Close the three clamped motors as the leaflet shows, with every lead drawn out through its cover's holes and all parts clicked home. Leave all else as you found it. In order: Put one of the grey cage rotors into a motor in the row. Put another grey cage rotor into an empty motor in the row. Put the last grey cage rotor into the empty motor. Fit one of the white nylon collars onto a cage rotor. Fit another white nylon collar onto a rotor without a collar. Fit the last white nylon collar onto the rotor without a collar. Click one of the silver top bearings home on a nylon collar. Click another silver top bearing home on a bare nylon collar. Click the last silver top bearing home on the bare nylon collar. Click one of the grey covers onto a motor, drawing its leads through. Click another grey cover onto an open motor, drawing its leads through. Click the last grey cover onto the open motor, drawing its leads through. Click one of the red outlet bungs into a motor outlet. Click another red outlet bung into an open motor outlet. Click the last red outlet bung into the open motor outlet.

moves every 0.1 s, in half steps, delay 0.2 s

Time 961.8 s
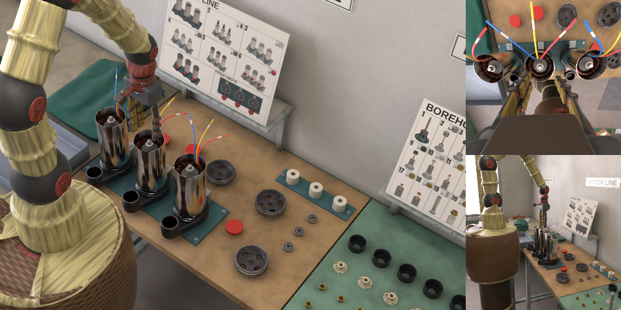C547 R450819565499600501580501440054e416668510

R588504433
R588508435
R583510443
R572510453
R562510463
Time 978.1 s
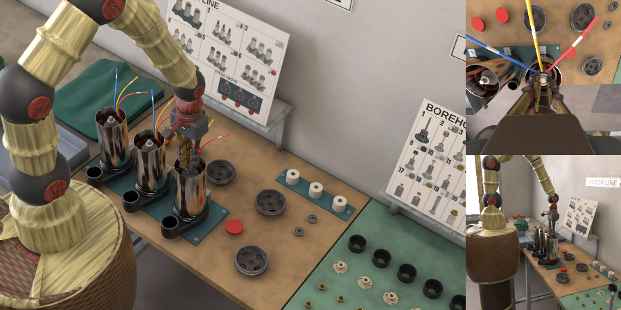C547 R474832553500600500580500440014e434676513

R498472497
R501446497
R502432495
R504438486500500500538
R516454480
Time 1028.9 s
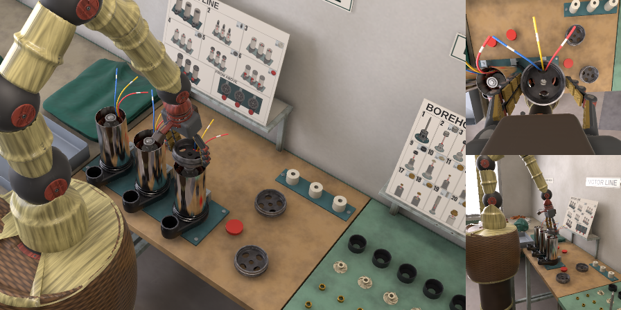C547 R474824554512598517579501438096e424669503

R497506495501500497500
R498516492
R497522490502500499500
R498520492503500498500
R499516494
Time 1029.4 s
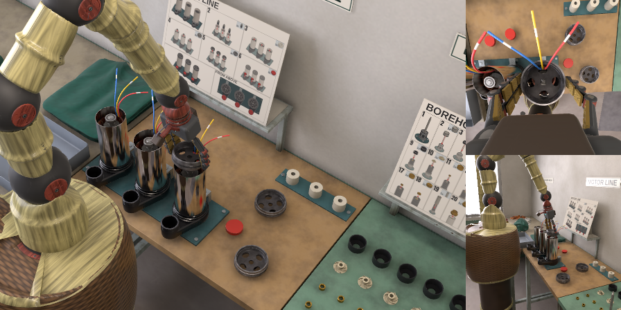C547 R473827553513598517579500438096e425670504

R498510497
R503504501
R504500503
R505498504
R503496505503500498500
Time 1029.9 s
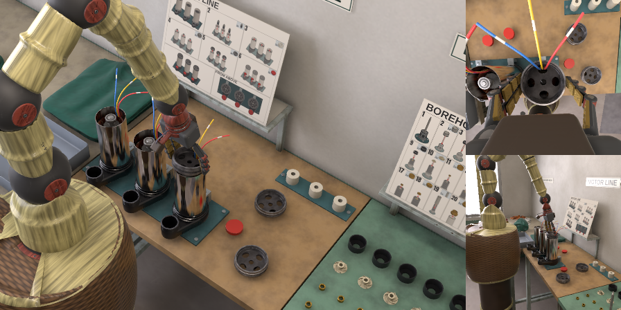C547 R474831553514597518579500438096e427672506

R501498502509500495500e494508494
R500502500513500490500
R500502496512500489500
R499502494510500490510
R497504495506500494509
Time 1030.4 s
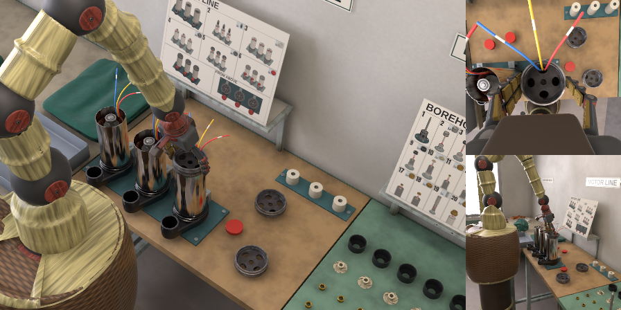C547 R473832553519595525579500438096e422676501

R500500496502500499500
R501496497
hold
hold
hold
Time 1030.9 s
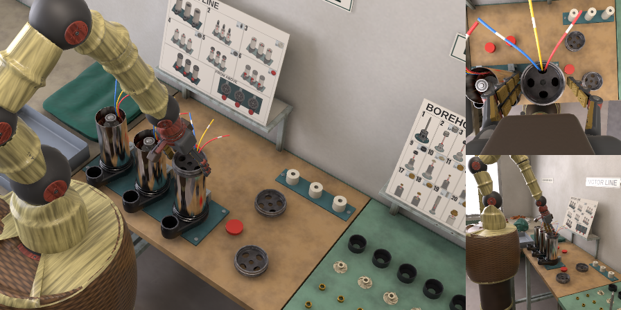C547 R473832553521594527579500438105e419678498

R498494497498500501500
R499490498496500505500
R502488499490500508500
R502484499487500510500
R500482500483500514500
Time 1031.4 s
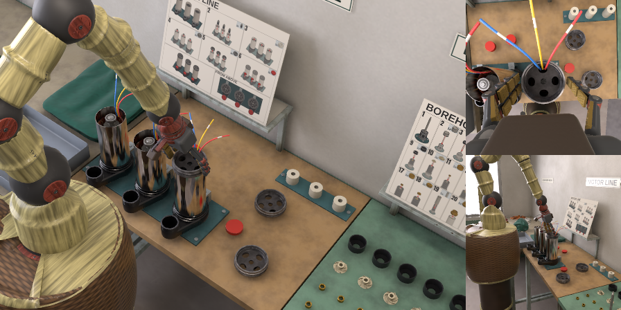C547 R473831553518595524579500438105e423674502

R500474500478500519500e531478535
R501472497476500518500e517494523
R499470494476500515500e512500518
R499476494482500512500
R502484499489502509500
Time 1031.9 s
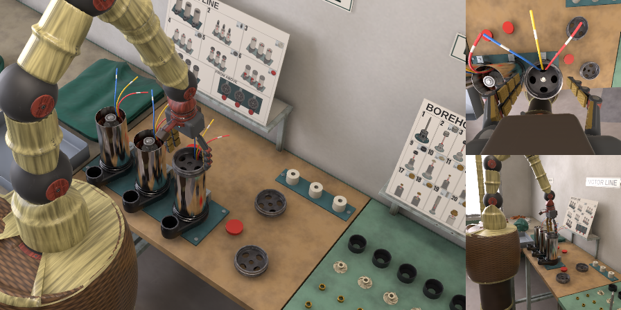C547 R473824553503600504579500438105e430668510

R502492499494502506500
hold
hold
hold
R498496497500500500476
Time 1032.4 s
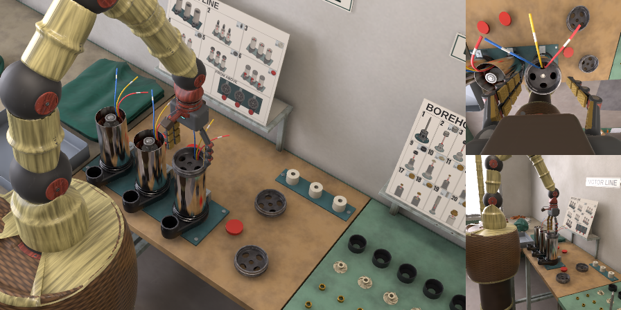C547 R474823553500600500578500438105e431668511

hold
hold
hold
hold
hold
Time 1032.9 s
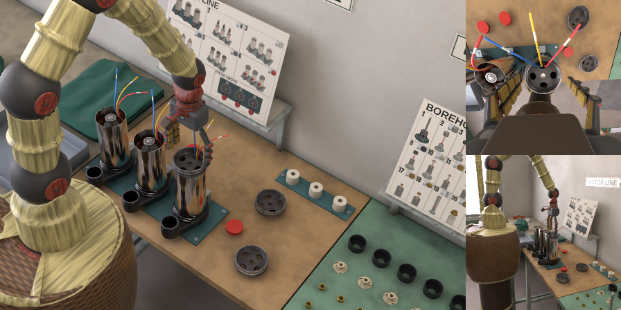C547 R473823553500600500578500438099e431668511

hold
hold
R501500497
R499506498
R499512498
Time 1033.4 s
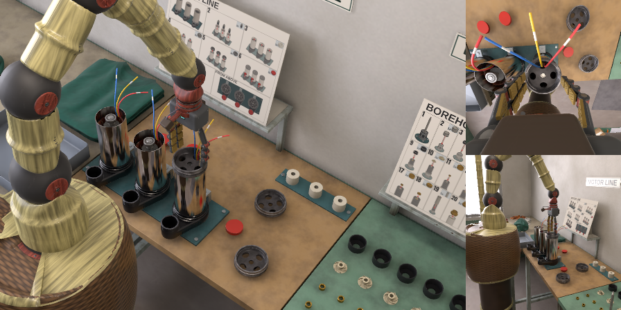C547 R474823553500600500578500438081e431668511

R499516498
R501514497
R498512497
R498514497
R497518495
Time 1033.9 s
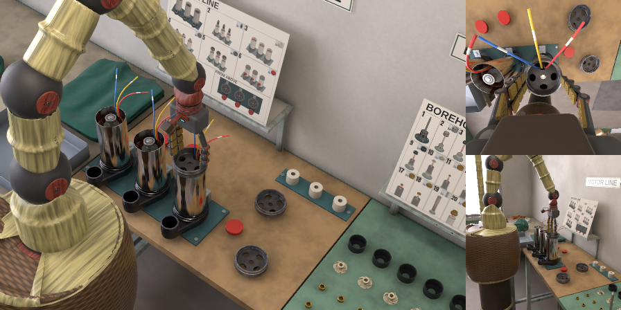C547 R474826553500600500578500438082e433670513

R497518495500500500497
hold
hold
hold
hold
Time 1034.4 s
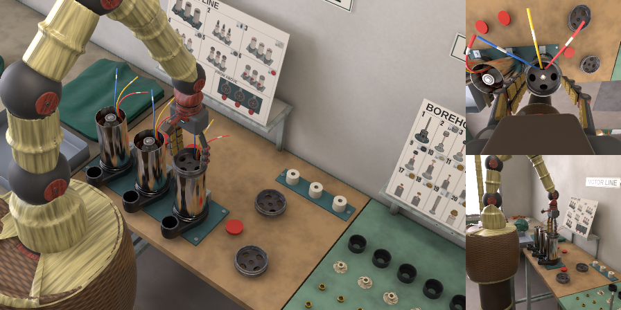C547 R474826553500600501578500438083e434670513

hold
R498508497500500500510
R498494497500500500505
R498472497
R500450496
R502448492500498500500
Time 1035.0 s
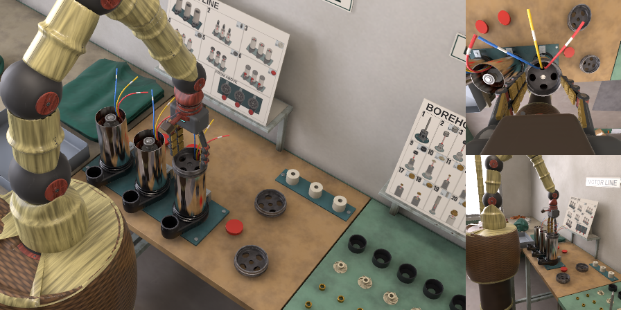C547 R474823553500600500578500438081e432669512

R507462484500496500537
R517482477501490502500
R527498471504484503500
R538510456506476503500
R544516448506472503500
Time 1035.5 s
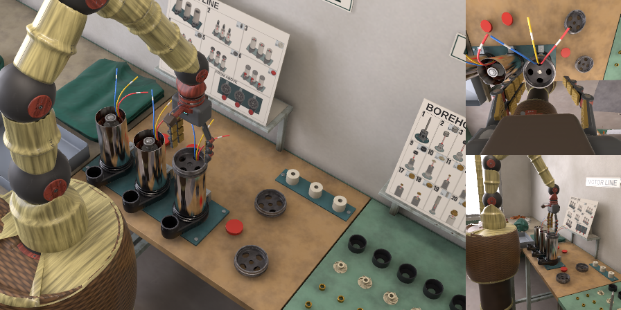C547 R477817549499600502583502444095e430666506

R549520441508468502500
R550524442508466502500
R544524448508470502500
R536522457505476502500
R525516470503482498500
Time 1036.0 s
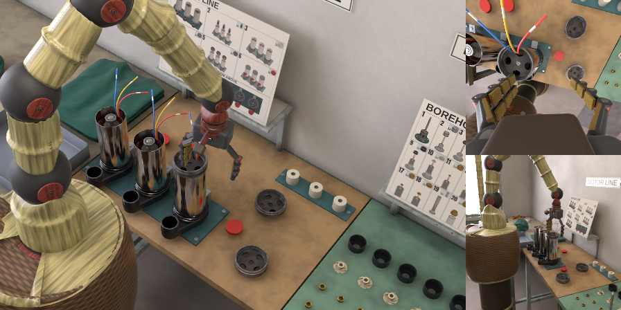C547 R489823536494599509595509469120e440669501

R514510481502488499500
R510508485502490499500
R512508484502490499500
R518516479504486500500
R526522472506482499500
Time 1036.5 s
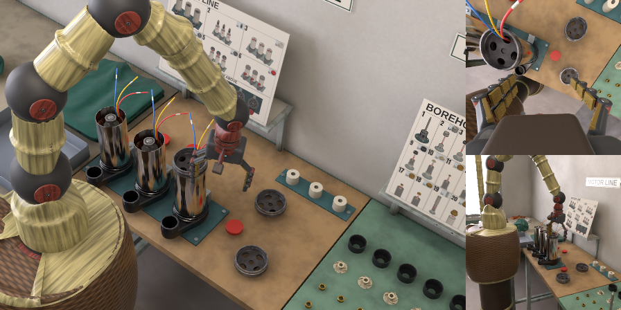C547 R495827530492599511598510482120e446672499

R531530469507478501500
R534534467509474500500
R539544463509470500500
R542550461511468499500
R542556461512466498500
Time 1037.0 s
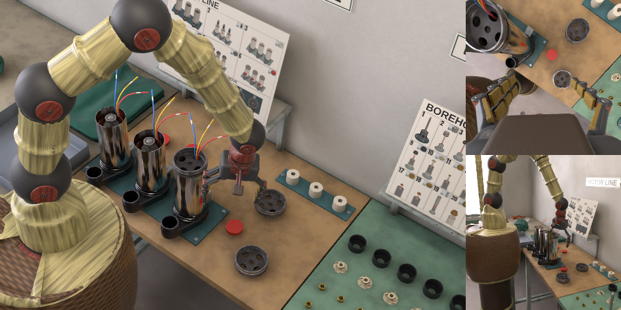C547 R504836522489598516599511504120e458680495

R541558463512466498500
R540560464511466496500
R534564467513466495500
R526568477513468495500
R516572484513470495500
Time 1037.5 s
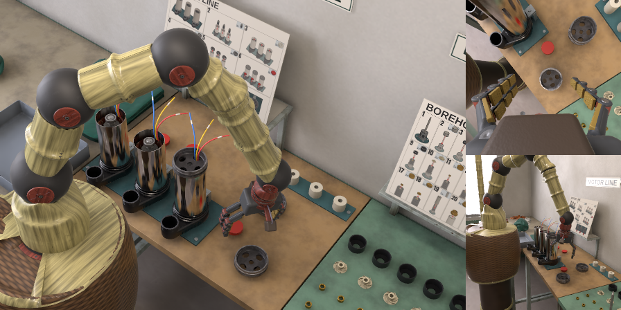C547 R515852513483596523593507536120e475696489

R507566492510474494500
R500556496509480495500
R499536498505488497500
R497520499503492496500
R497506499
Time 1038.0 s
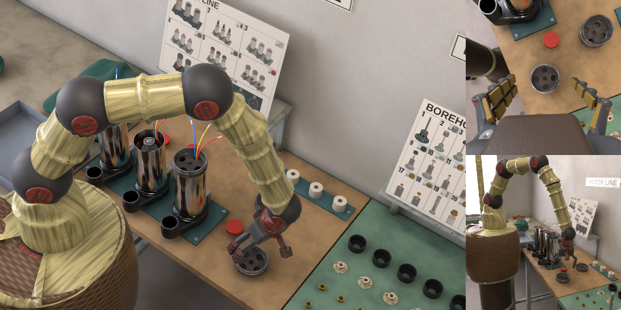C547 R519869510480594528583501556120e484711486

R496500500
Re514502501
hold
hold
R498504501
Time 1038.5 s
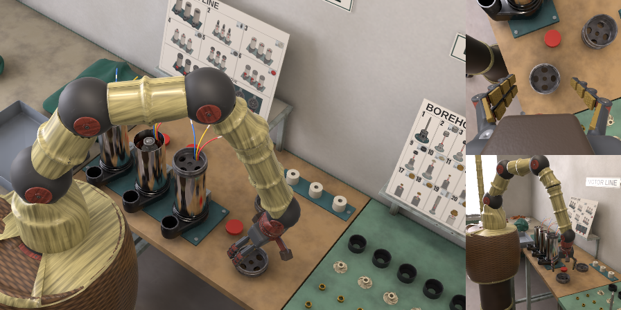C547 R518870510481594528582500557120e485711486

R498514501500502500500
R497532504
R498544505500504500500
R497544506
R497538504
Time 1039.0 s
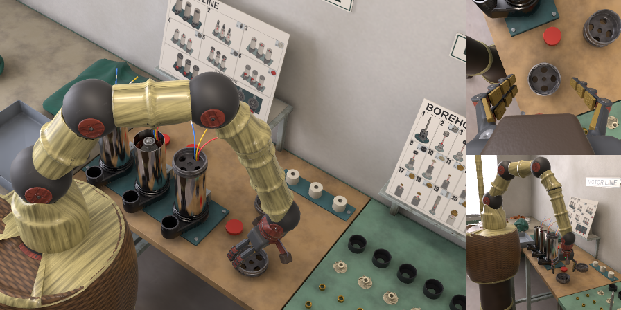C547 R519878511481594528583500555120e488717487

R497534502
R497532499
R497526499
R497520499
hold
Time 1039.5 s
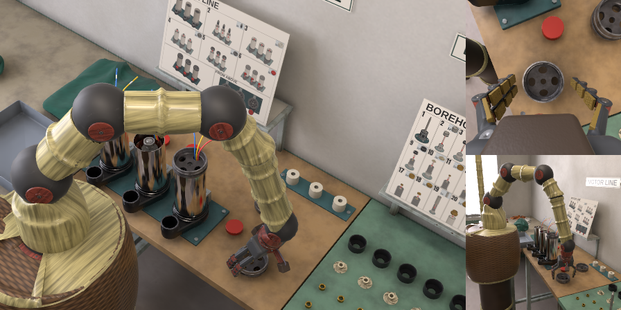C547 R519887512481594528583500555120e491725487

hold
hold
R497498499500500500464
hold
hold
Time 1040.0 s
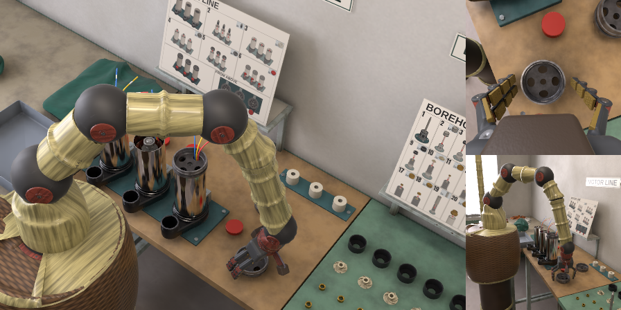C547 R519888512481594528583500555120e491727488

hold
hold
hold
hold
hold
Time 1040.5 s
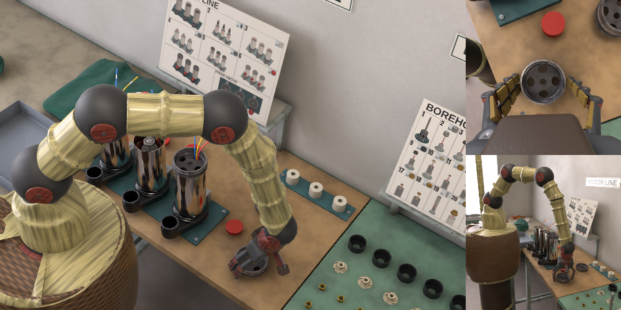C547 R519888511481594528583500555098e492727487

hold
hold
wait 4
R497496502
hold
R497496502
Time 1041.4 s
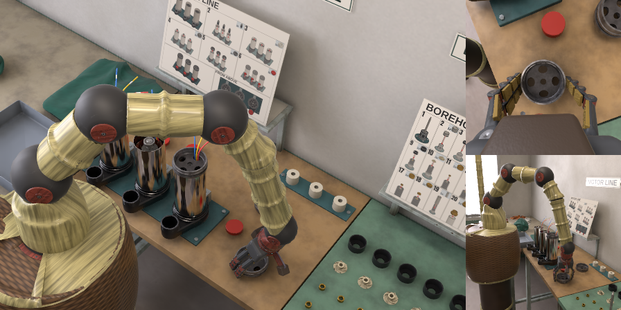C547 R519888511481594528583500555096e492727488

hold
hold
R498486501500502500500
R497472502497502499500
R496450500495502498500
R494428501492504498500
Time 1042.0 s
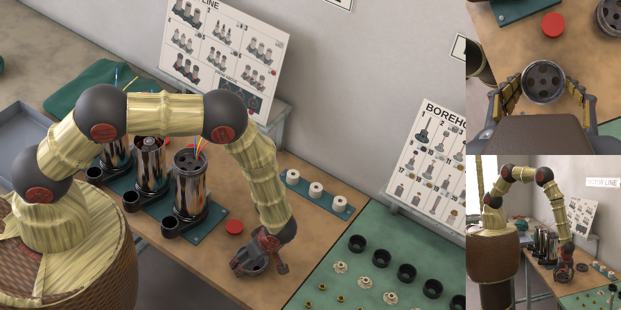C547 R519887512481594528584500555096e491724488

R493404504488506500500
R490392506486506499500
R487388509484506500500
R479388516482506501500
R471392525481508499500
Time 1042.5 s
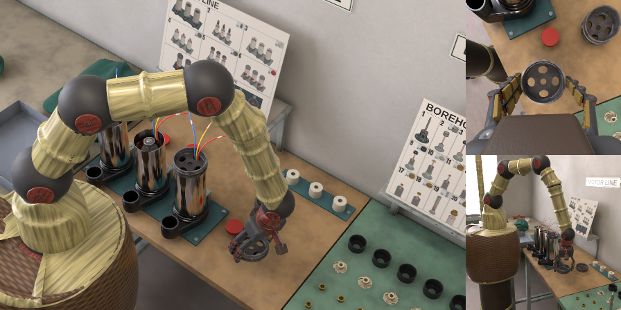C547 R516863513485597519587504550096e479703492

R461398533480508497500
R452404541483508498500
R447408545483508498500
R444412547483508498500
R445414549480508497500
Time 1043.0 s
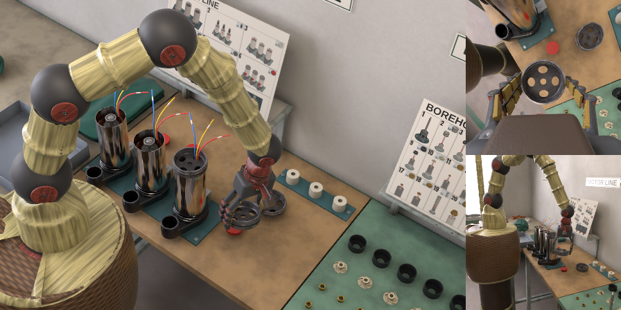C547 R508840521488599505590509543096e459682500

R442416553480508497500
R442420557482508496500
R441426558485508497500
R442434557485508497500
R452448549487506498500
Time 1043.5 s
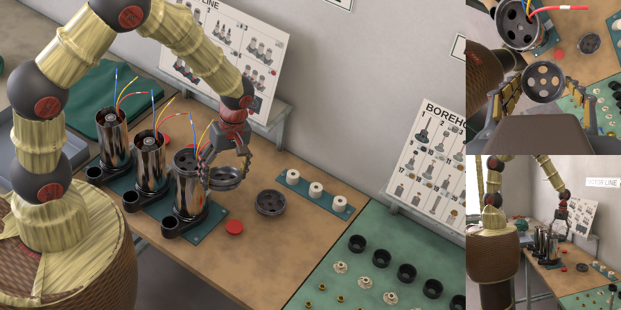C547 R492817536493599488594511533096e439670506

R465460540490506499500
R473470533493504499500
R475474532493504499500
R467472543492504498500
R458468560488506495500
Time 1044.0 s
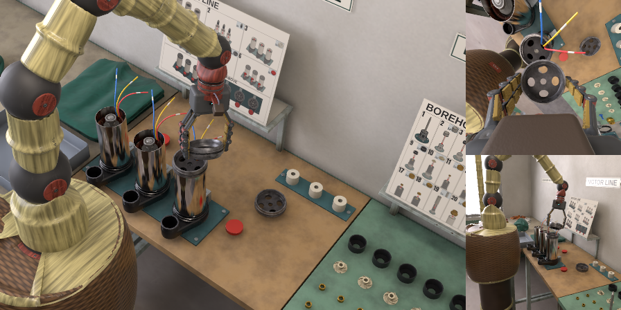C547 R483808546494598479595512528096e432668510

R448466575485508494500
R442470585484508495500
R442472589483508494500
R443478591483508494500
R445482590485508494500
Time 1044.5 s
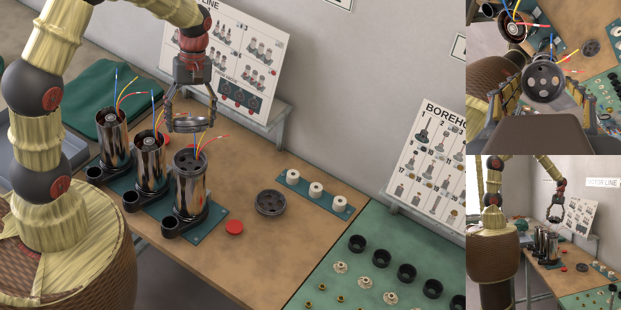C547 R470800565497594467597510521096e427670522

R445484590485508494500
R445486590484508493500
R445490590484508493500
R446494589484508493500
R451500584486506492500
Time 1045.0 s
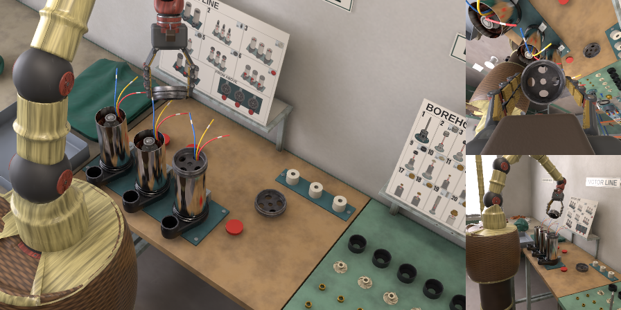C547 R454796592501587451599505512096e423679543

R459514571487506493500
R469526551490504494500
R482530526494504497500
R493522508
R499510498
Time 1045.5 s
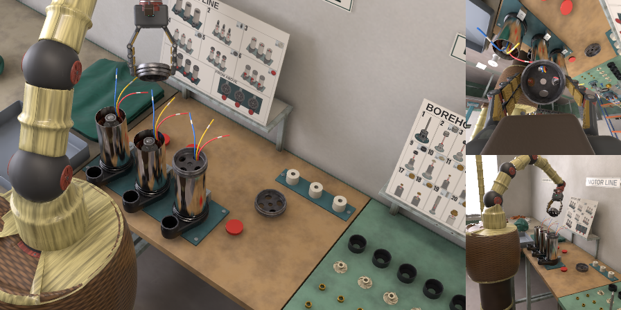C547 R445800609504581442600500507096e419694560

hold
R501496497500500500500
hold
hold
hold
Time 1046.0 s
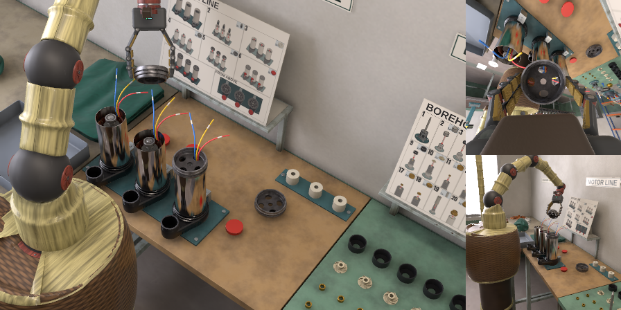C547 R444802610504581441600500506096e420695561

hold
R501496493
R502496492
R503496494
hold
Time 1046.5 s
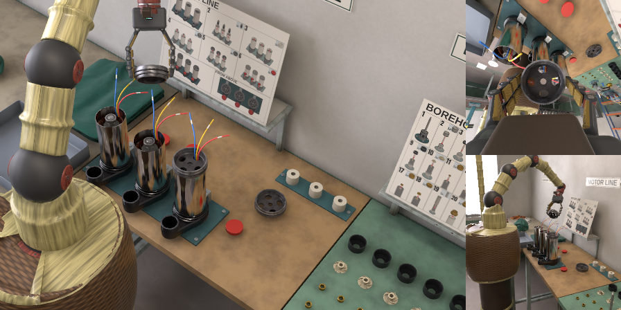C547 R444803610504581441600500506096e420695561

hold
hold
hold
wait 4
R500500488
R502504478497500499500
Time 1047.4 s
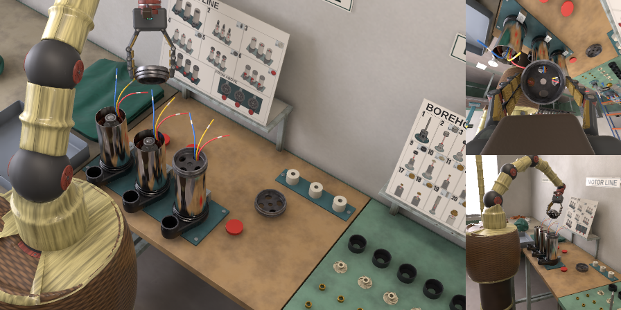C547 R445803610504581441600500506096e420695561

R501508470
R500508468496500500500
R503506469494500501500
R506504469494500501500
R514504476491500500500
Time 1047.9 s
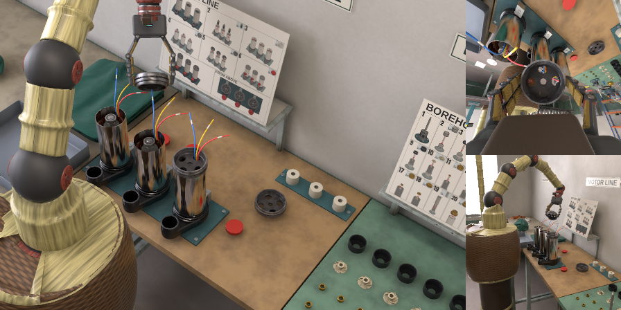C547 R445806603504579438600500506096e420694560

R523502483490500499500
R531500494490500499500
R535496501490500499500
R537494500490500499500
R537494496493500499500
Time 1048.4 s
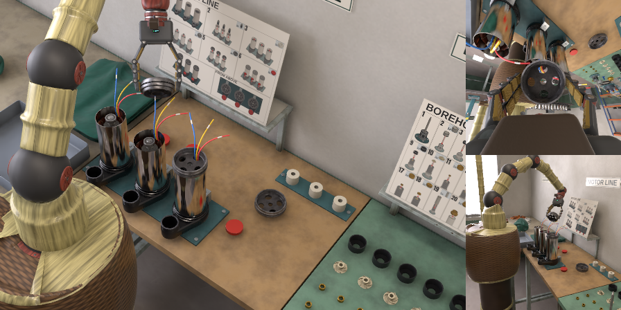C547 R451806601504574432600501506096e424698563

R534496491497502499500
R531496485497504499500
R527498483499504498500
R523498480499506498500
R515500478500512500500
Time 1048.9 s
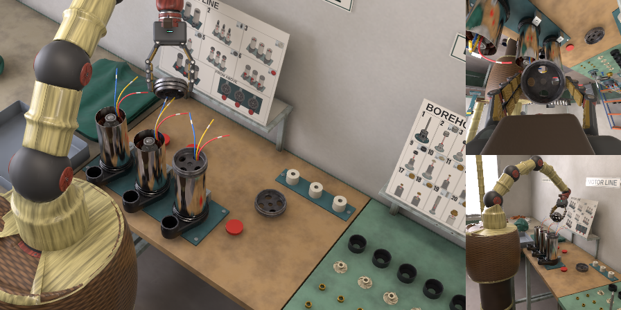C547 R460806599502571429600500504096e429701564

R509502475500518500500
R506504474500526500500
R509504475500532500500
R515506478500536500500
R522504481502538499500
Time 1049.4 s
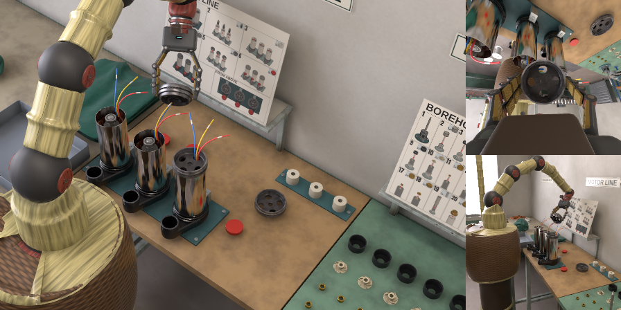C547 R463808593487571430598500481096e435702561

R525502479502538499500
R526500477501536502500
R524498473501536502500
R521496472500536500500
R518494471499536498500
